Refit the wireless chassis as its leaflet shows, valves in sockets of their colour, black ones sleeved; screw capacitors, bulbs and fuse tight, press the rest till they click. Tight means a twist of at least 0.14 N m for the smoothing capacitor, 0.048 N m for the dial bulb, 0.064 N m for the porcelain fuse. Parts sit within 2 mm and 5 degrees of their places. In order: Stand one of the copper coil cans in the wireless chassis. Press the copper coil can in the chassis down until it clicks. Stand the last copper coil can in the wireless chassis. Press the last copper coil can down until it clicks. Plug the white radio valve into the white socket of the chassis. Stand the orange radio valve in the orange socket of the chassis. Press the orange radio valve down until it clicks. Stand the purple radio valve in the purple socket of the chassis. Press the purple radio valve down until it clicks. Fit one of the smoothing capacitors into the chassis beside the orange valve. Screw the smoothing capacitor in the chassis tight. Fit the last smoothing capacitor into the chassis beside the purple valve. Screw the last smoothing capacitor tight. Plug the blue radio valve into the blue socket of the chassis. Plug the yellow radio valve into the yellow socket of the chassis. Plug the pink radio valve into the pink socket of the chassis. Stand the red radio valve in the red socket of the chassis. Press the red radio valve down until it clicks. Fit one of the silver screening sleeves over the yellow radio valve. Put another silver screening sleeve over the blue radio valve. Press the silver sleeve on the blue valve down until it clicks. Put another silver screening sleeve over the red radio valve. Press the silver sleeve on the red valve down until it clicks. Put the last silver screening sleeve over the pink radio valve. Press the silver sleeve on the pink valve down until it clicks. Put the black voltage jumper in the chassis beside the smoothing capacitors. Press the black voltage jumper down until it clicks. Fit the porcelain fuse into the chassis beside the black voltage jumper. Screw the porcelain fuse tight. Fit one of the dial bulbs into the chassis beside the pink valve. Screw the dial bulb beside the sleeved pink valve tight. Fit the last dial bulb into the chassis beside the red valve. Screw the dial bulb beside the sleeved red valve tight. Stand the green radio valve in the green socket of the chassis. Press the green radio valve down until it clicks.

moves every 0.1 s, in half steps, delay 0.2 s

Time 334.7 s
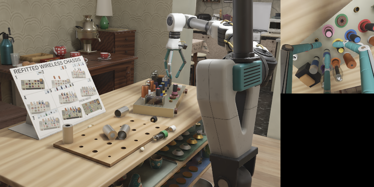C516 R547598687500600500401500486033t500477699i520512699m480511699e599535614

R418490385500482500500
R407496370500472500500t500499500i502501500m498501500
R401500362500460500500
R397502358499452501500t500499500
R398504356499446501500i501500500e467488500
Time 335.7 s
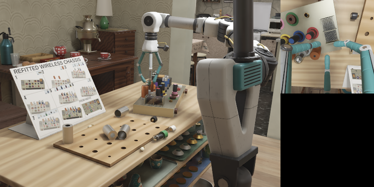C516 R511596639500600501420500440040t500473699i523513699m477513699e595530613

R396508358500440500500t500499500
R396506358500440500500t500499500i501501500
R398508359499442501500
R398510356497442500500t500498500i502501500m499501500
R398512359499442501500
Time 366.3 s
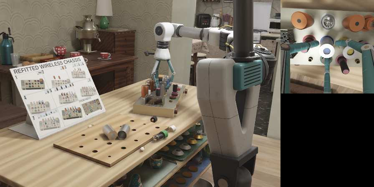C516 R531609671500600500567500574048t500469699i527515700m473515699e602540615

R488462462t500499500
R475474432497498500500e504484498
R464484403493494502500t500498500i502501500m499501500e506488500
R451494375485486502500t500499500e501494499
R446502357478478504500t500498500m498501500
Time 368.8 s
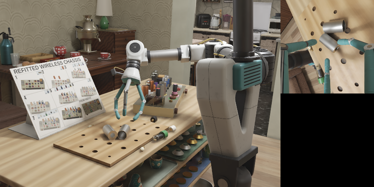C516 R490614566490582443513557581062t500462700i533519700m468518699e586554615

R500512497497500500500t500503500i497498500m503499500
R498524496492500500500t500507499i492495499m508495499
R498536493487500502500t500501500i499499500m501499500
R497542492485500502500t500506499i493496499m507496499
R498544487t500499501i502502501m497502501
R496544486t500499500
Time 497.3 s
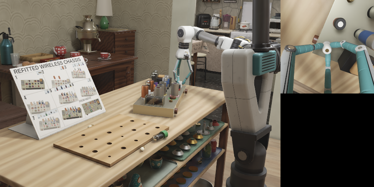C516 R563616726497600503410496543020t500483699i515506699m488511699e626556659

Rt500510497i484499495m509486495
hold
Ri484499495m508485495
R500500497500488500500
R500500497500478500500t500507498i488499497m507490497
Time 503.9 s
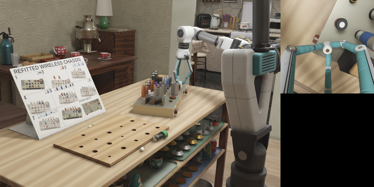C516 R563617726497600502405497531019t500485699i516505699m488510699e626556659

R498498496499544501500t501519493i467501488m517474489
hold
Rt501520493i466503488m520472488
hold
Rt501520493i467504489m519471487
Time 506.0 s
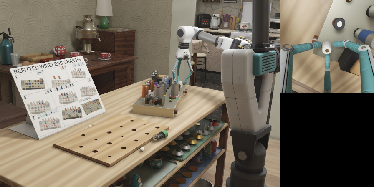C516 R563616726497600502407496536035t500476700i521511700m479512700e626556659

R491396486
R480390471
R465400452500498500500t500501500i499500500m501499500
R441424425500492500500
R422444401497486500500
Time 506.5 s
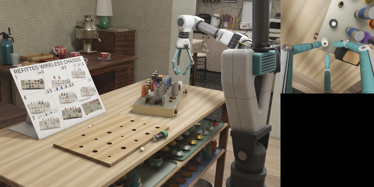C516 R560597723497600503407496536035t500476700i521512700m479512700e624549659

R404464382497476500500t500505498i494496498m506496498
R397476372496470502500t500503500i498499500m502499500
R392486366495462503500t500505498i494496498m506496498
R392492366495456503500t500500501i500500501m500500501e445498496
R392494366493454502500t500503499i495497499m505497499e443486492
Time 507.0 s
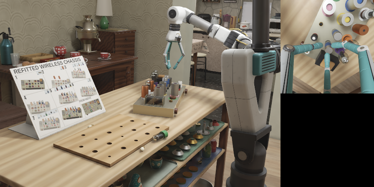C516 R544590704496600501403496523026t500480699i517510699m483510699e620548659

R392496366493452502500t500510497i488493496m512493496e440482489
R392498366493452505500t500501500i499500500m501500500e436480488
R392502366492452506500t500506499i492496498m508496498e430482485
R392502366493454507500t500496502i507504503m493504503e427486483
R392504366493454507500t500501500i498499500m502499500
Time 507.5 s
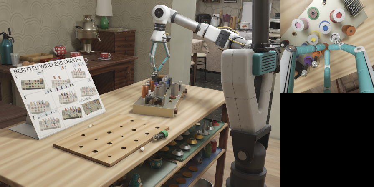C516 R519589674495600495401494488011t500486698i510506697m491506697e606545657

R392506366496452507500t500507498i491494497m509495497
R392508366496452507500t500497501i502501501m498501501
R392510366495452509500t500504500i495497499m505497499
R392512366495454509500t500496503i505504503m495503503
R392516366495454509500t500501500i498499500m502499500
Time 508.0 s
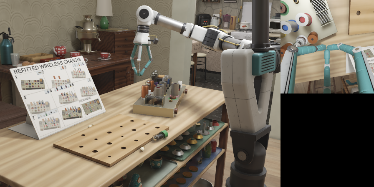C516 R497590647493599490411489456008t500487698i508504698m492504698e588545651

R392520366496454510500t500508497i489494496m511494496
R394524367496454510500t500501500i499500500m501500500
R394530370496454513500t500506499i494497498m507496498
R395542371496454513500t500497502i503503502m497503502
R398554374498458511500t500499500i500500501m501500500
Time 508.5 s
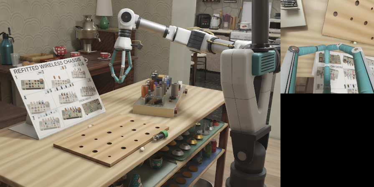C516 R477593623491598484428483433001t500491698i505503698m495502698e571547643

R406574383498464511500t500501500i497499500m503499500
R418590397499470510500t500501500i499500500m501500500
R438604423499478507500t500507498i491495496m508495496
R457608446500486506500t500500501i502501501m498502501
R477596469499492504500t500499501
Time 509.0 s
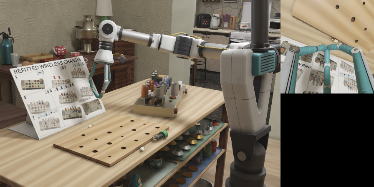C516 R457608598490597479451477416000t500492698i505503699m495502699e552554625

R491576484500496503500i502502501
R498548493
Rm499500500
hold
hold
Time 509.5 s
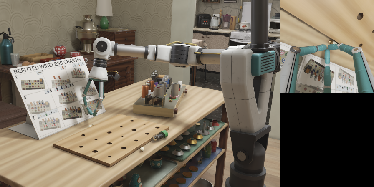C516 R454622594489597479455476414004t500491699i507504700m493504700e550561622

hold
R501518499500498500500
R501532499500496500500
R501546499
R500548497500496500500
R501544496
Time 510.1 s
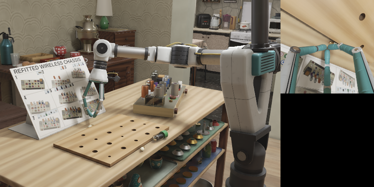C516 R454625595489597478456476414004t500491699i507504700m492504700e550563622

R501536496
R501522499
R500512497
R497504489
R493502481
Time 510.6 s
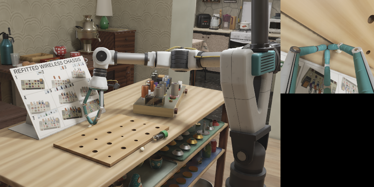C516 R454632594490597478457476413004t500491699i507504700m492504700e550566621

R490502475
R489502477
R490500478
R492500482
hold
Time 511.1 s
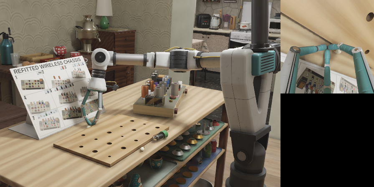C516 R452633591490597478457476413004t500491699i507504700m492504700e548566619

R498498493
R501488499
R504474501
R504458501
R504450501
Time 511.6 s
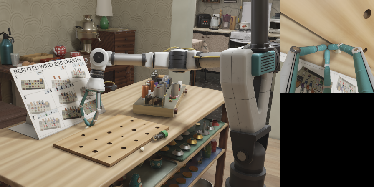C516 R451632590490597478457476413004t500491699i507504700m492504700e548565618

R501452499
R501460499
R501472499
hold
hold
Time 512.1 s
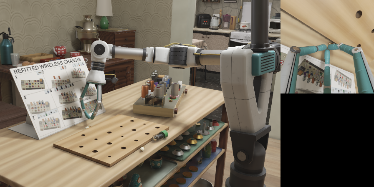C516 R452623590489597478457476413004t500491699i507504700m492504700e548561619

hold
hold
R499498499501498501500
R497494500500496500500
R496500499500494500500
R496508499500494500500
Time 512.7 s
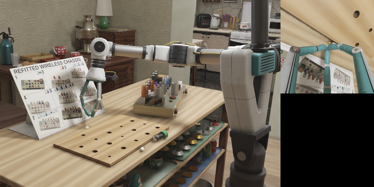C516 R452621591489597478457476413004t500491699i507504700m492504700e548560619

R497512497
R500510497
hold
hold
hold
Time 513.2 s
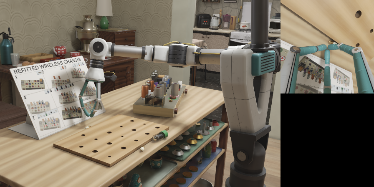C516 R451622591490597478460476412004t500491699i507504700m492504700e547560618

R501518499
R501534499500498500500
R501548499
R500550497
R500544497
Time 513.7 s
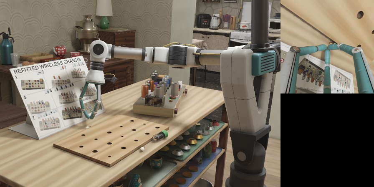C516 R451626591490597478460476411004t500491699i507504700m492504700e547562618

R500536497
R501524499
R500512497
R497504489
R493502481
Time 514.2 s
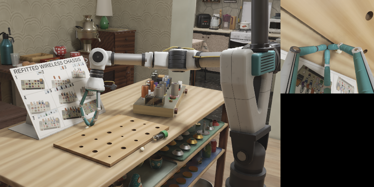C516 R451633591490597478461476411004t500491699i507504700m492504700e547566617

R490502475
R492500476
R493500478
R493500481
hold
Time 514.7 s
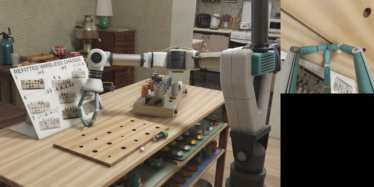C516 R449633587490597478461476411004t500491699i507504700m492504700e545565615

R498498493
R501488499
R504474501
R503458503
R503450503
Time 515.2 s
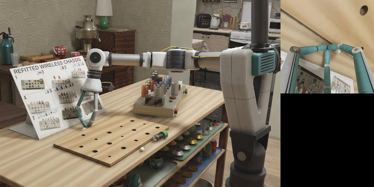C516 R449632586490597478461476411004t500491699i507504700m492504700e545565614

R503452500
R503460500
R501474499
R500486497
hold
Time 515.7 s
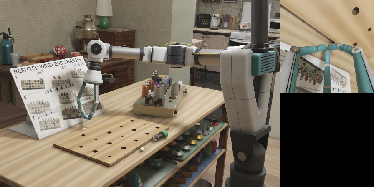C516 R449622587490597478461476411004t500491699i507504700m492504700e545560615

hold
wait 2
R503496497t500497500i503502500m497502500
R503492497499500501500m498501500
R501490496495500503500t500496500i504502500m496502500
R501490496492502503500m498501500
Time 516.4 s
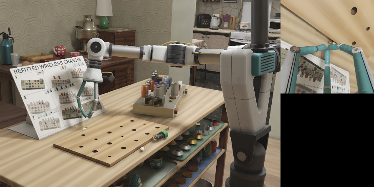C516 R449621587490597478461476411007t500490699i509505700m491505700e545559615

R500494492490502505500t500494500i505503500m495503500
R500494492490502505500t500498500i502501500m498501500
R499498489489500506500t500495500i505503500m495503500
R499498489488500505500t500498500i502501500m498501500
R499500486488500505500t500493500i506503500m494504500
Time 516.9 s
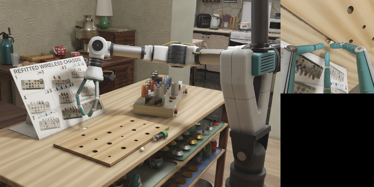C516 R449619585487595472461470413019t500484699i514508700m486508700e547561618

R499500486488500505500t500498500i502501500m498501500
R499502486489502506500t500494500i505503500m495503500
R499502486489502506500t500498500i502501500m498501500
R499502486489502506500t500495500i504503500m496502500
R499502486488500505500
